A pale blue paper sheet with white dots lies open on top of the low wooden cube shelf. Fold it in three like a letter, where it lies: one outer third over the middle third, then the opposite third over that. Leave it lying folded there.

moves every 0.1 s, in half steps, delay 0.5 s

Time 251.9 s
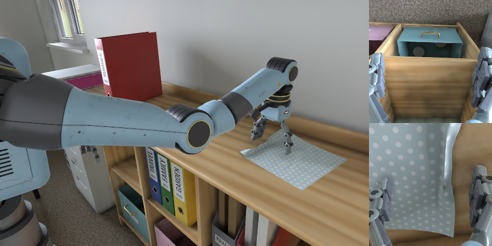C525 R560599414498600503445497584094e496557369 L390640480500600500433500575104e324602439

R504504489
R503504492504500503493
R503500492512500507500
R503498492522500514494
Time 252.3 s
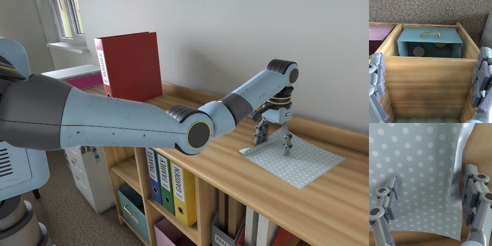C525 R561599413500600502445498584075e496557369 L390640480500600500433500575104e324602439

R505496491527500520500
R505496491530500521494
R505496491530500521500
R504498489530500521494
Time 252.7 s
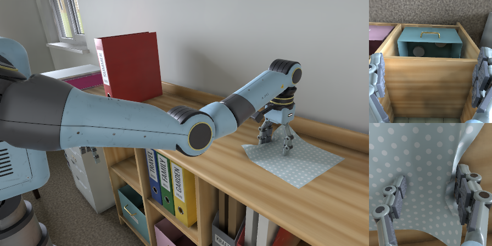C525 R562599412499600503445497584063e497558368 L390640480500600500433500575104e324602439

R505498491527500520500
R505498491525500515500
R502498495516500510500
R501500497
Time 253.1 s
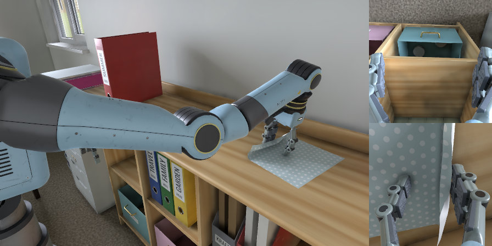C525 R563597410488597520447476581052e501556362 L390640480501600500433500575104e324602439

hold
hold
R501502497500500500494
R504502494499500498490
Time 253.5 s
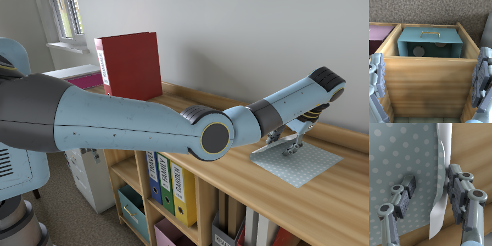C525 R564597408477590537451457575046e505553356 L390640480500600500433500575104e324602439

R504504494494500496490
R504504494489500492492
R501506497484500490500
R501508497480500487497
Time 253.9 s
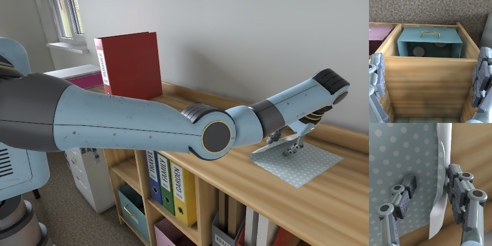C525 R564596408475589538451455575045e505552355 L390640480500600500433500575104e324602439

R499508498480500487500
R500506500483500488500
R500504500488500493500
R500502500497500499505
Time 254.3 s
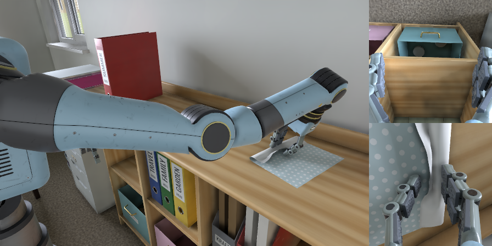C525 R565597407479592533450461577029e505553355 L390640480500600500433500575104e324602439

R500498500512500507500
R500496500523500516517
R497494504520500513500
R493494508510500506517
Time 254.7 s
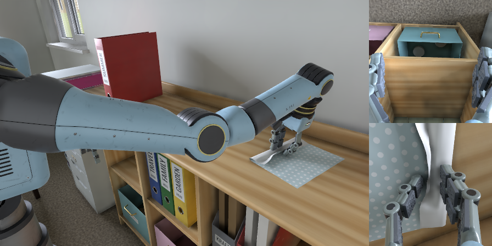C525 R565598407487597522447475581026e503555358 L390640480500600500433500575104e324602439

R487498515494500496500
R486504518481502489515
R486508522474500484500
R487510520472500483511
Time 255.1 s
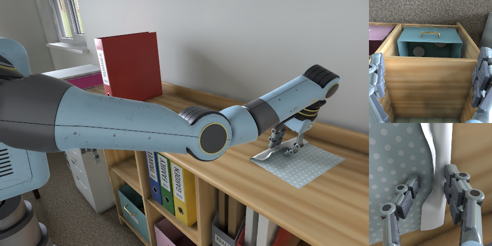C525 R565598407481594530449465578042e504554357 L390640480500600500433500575104e324602439

R488506517473500482500
R492500511477500484512
R500492500483500488500
R506490490488500493514
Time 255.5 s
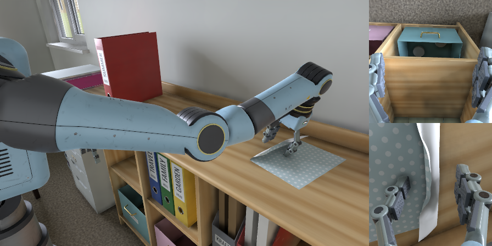C525 R563597410485596524448472581066e503555359 L390640480500600500433500575104e324602439

R511494481491500495500
R511498481
R509500487
R504500494
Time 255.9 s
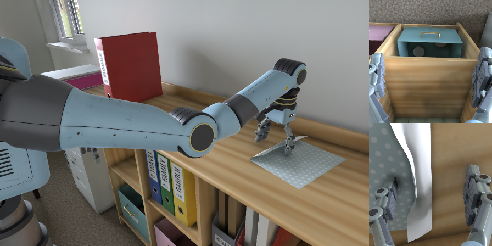C525 R561598413496600507446492583087e498558366 L390640480500600500433500575104e324602439

R499498498499500498500
hold
hold
R500500500
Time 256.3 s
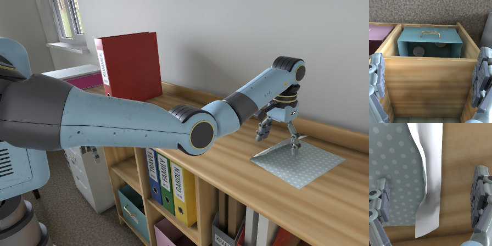C525 R563597409499600502445498584097e498557367 L390640480500600500433500575104e324602439

R501488497500500500495
R502466490500502500500
R506448484501502502479
R507444483
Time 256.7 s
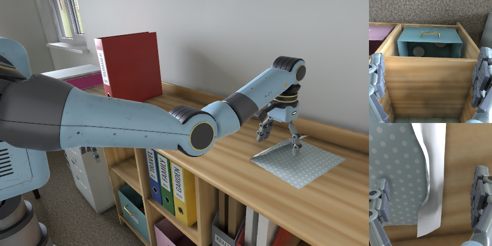C525 R563597409500600501445499584097e498557366 L390640480500600500433500575104e324602439

R509452482503500501469
R513468480505500502500
R514484478506500504464
R512496479507500505500
R510506480511500508472
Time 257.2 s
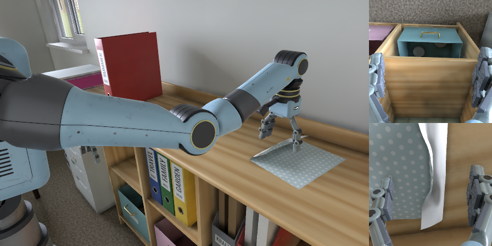C525 R564592407499600501446498584085e499555366 L390640480500600500433500575104e324602439

R513518480517500512500
R510532484520500513486
R506544490516500510500
R500548496510500506500
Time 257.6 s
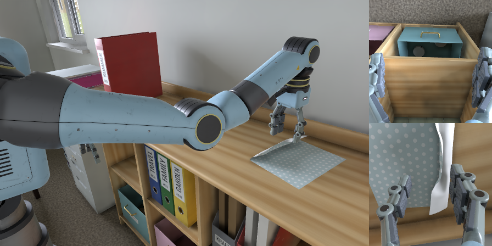C525 R566584404498600504446495584043e502552363 L390640480500600500433500575104e324602439

R500544500505500502500
R500536500
R500526500
R498516501505500502507
